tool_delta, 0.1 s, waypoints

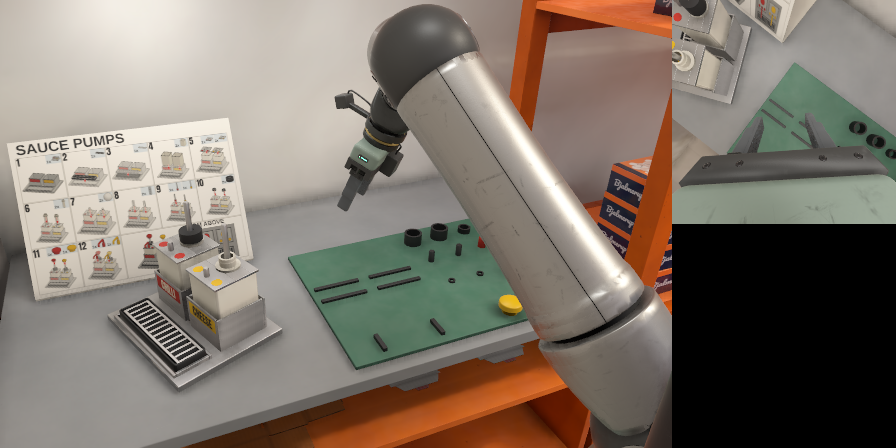R 28 452 926, -35 92 18, 45 0 90, 60. Camera 1458, 0 48 88, 100 1 0

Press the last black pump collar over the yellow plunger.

R434542488500500499500
